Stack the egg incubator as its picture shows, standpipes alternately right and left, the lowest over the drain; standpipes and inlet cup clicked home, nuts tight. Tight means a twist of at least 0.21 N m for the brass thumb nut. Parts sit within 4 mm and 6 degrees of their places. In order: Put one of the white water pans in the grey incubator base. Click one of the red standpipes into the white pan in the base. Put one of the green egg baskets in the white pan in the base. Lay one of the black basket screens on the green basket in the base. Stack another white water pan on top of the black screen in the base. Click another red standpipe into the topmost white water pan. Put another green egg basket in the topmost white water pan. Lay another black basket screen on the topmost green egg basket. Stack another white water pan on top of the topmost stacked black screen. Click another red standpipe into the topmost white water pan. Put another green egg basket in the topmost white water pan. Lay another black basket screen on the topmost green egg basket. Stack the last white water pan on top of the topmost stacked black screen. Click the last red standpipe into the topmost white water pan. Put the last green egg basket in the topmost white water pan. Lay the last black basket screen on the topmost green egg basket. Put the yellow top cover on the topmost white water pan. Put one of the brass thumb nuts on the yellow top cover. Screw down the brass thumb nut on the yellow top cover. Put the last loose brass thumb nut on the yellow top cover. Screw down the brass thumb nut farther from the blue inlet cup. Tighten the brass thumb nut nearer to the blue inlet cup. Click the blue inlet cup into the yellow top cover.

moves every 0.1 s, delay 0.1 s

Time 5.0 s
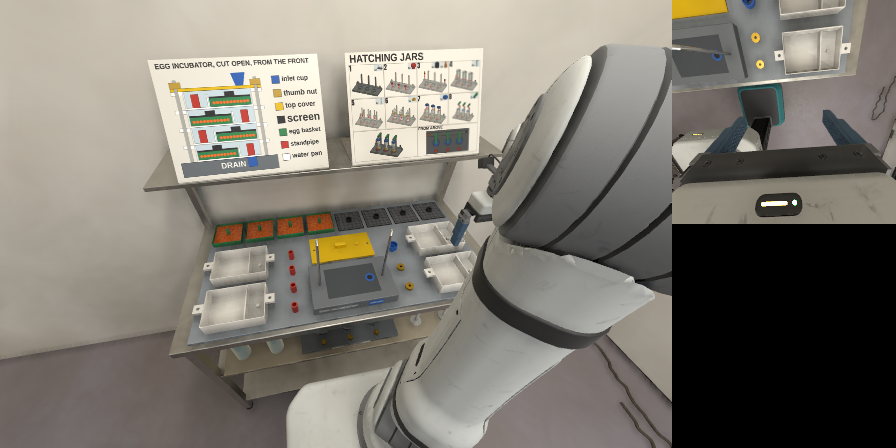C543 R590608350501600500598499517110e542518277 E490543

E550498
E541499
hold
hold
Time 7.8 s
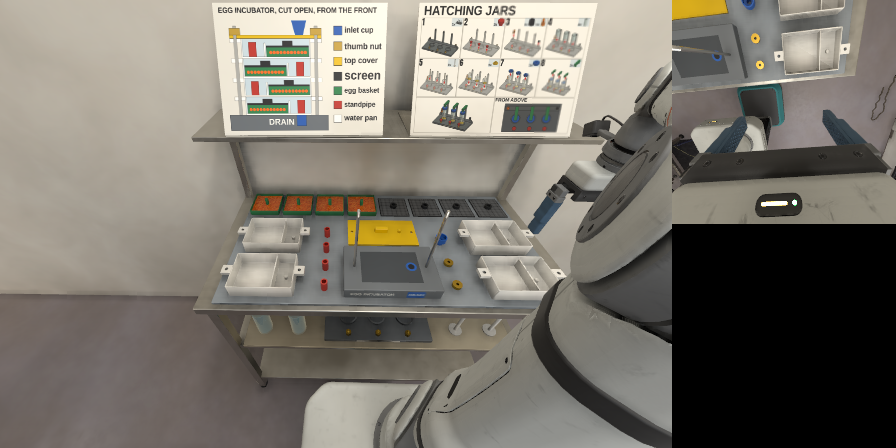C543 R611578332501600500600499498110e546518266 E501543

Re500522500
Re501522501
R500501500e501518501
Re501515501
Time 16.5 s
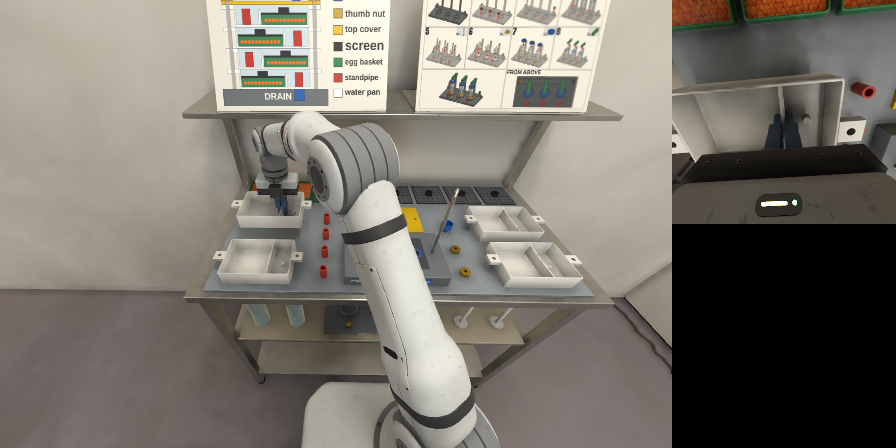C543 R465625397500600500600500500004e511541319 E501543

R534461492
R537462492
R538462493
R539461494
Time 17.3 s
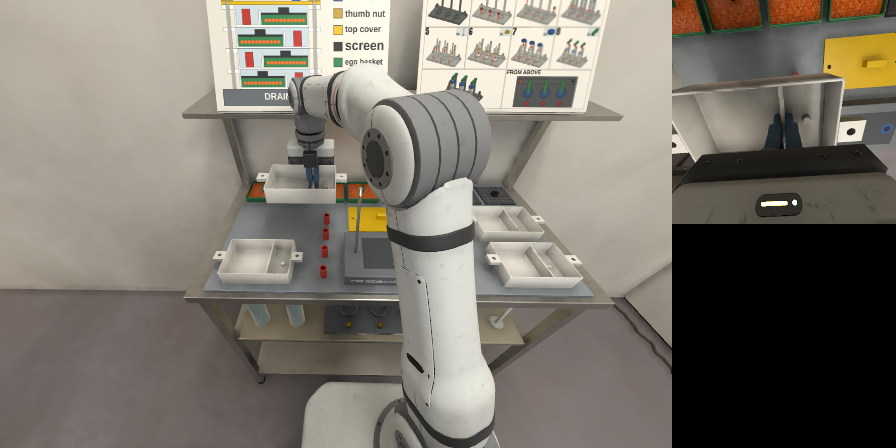C543 R495595392500600500600500501004e528528305 E501543

R539464490
R540466485
R540468480
R540469478
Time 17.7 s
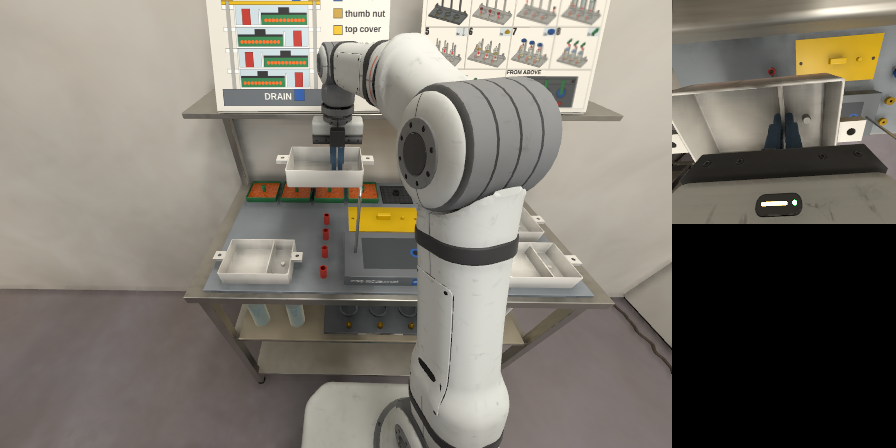C543 R511581387500600500600500501004e535523296 E501543

R539471477
R540473476
R541476475
R542478474
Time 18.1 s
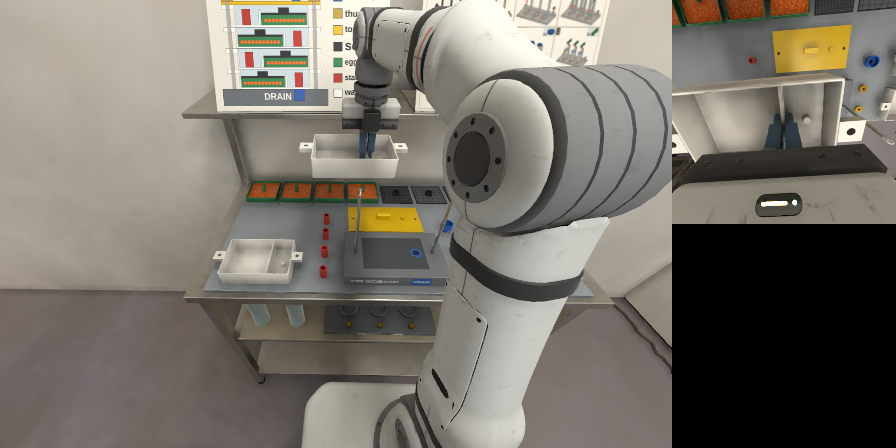C543 R527570377500600500600500501004e541520285 E501543

R544485472
R543493472
R538505476
R531517481
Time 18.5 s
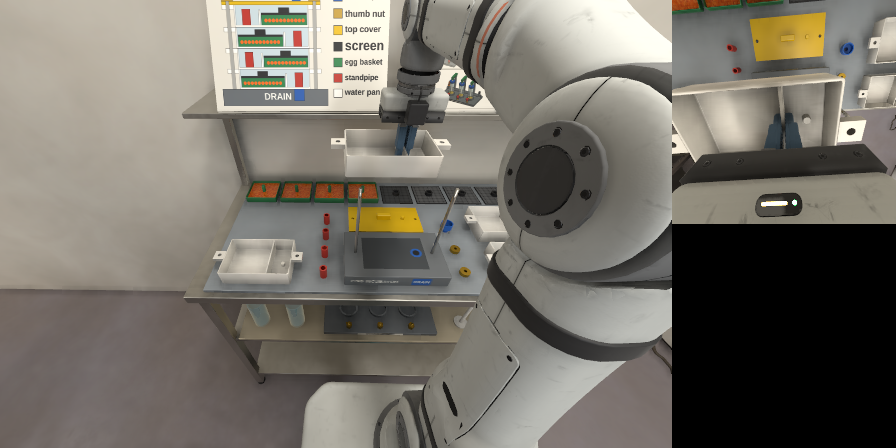C543 R544565366500600500600500500004e544518274 E501543

R521528487
R513533491
R506533495
R503528498
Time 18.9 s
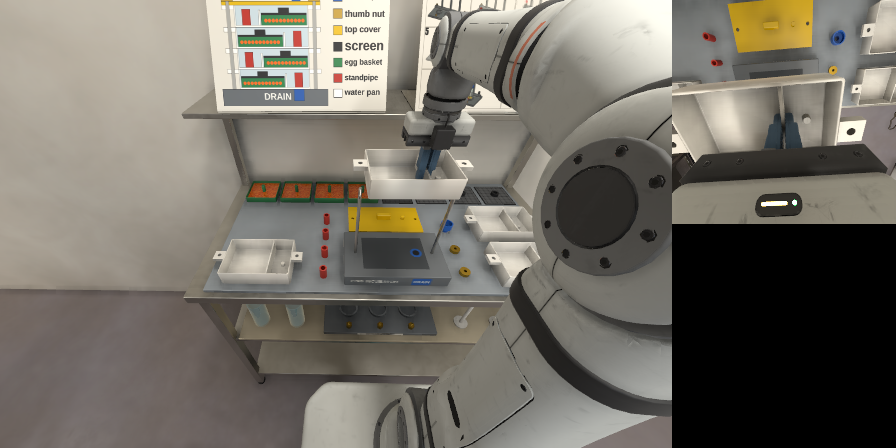C543 R552576361500600500600500500004e545517270 E501543

R501517499
R500507500500499500500
R500501500
R500500500500500500500
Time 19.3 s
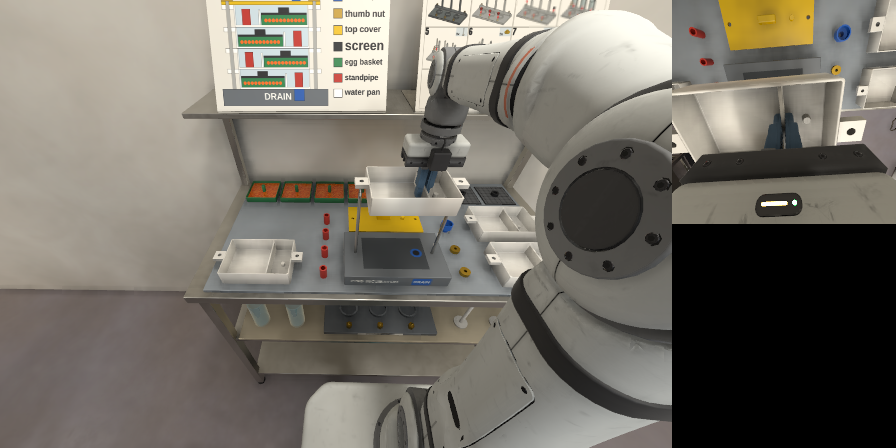C543 R553583361500600500600500501004e545517270 E501543

hold
hold
hold
R499504500500501500500
R499509499500502500500
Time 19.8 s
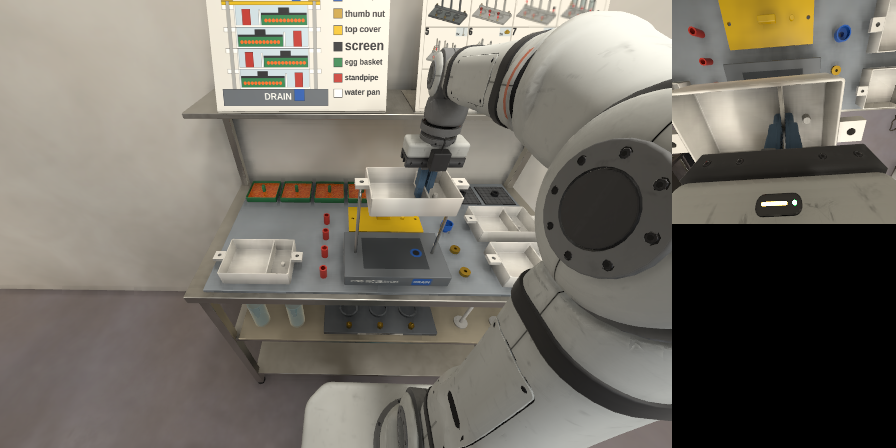C543 R553583361501600500600499501004e544517270 E501543

R500512499
R500513499
R500513500
R500513500
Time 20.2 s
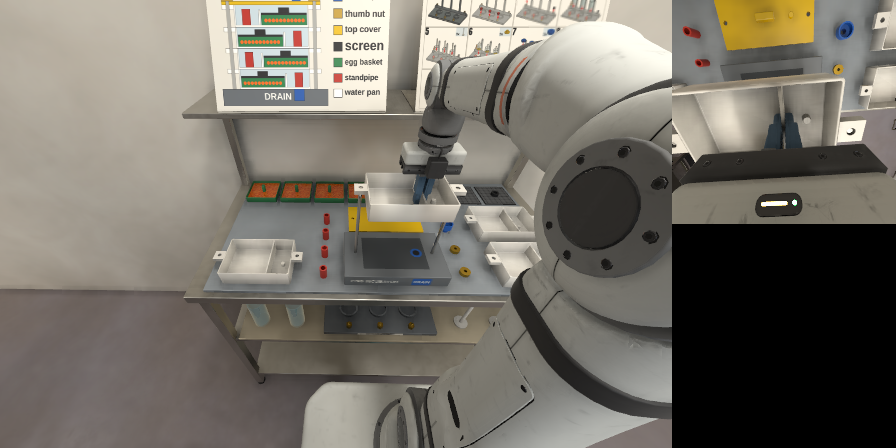C543 R552588361501600500600499499004e544518270 E501543

R500507500
hold
hold
R500515500
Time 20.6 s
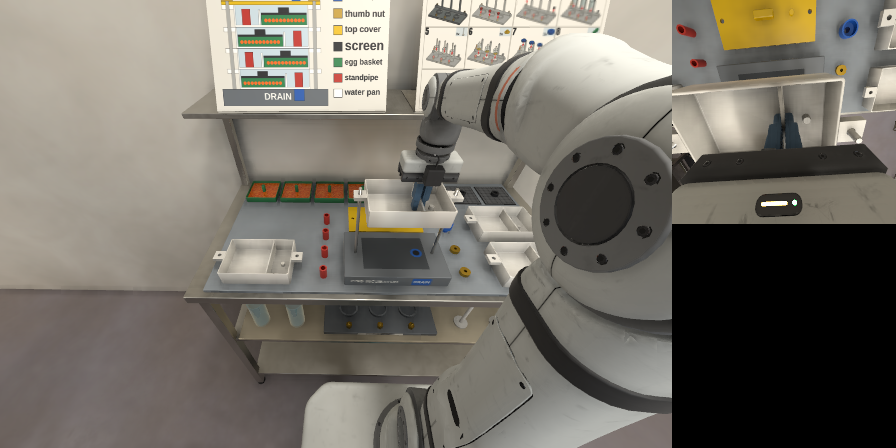C543 R552591361501600500600499499004e545517270 E501543

R500531500
R500541500
R500541500
R501541499500500500500
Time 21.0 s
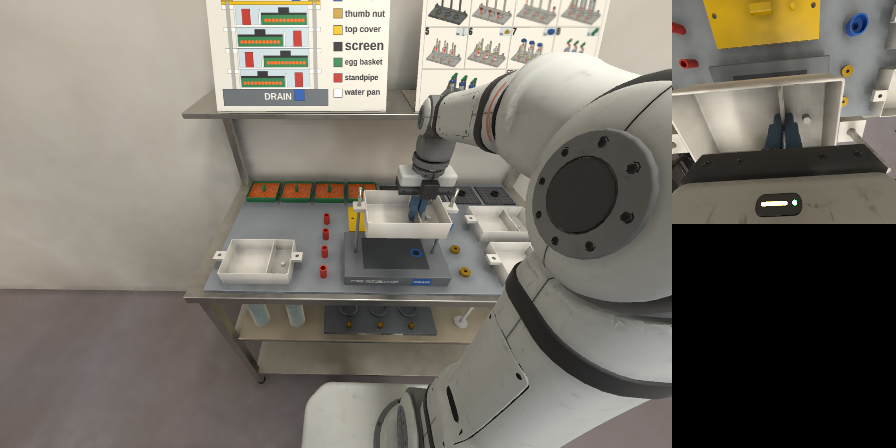C543 R552604361501600499600499499004e545518274 E501543

R501542499
R500541500
R500538500
R500530500
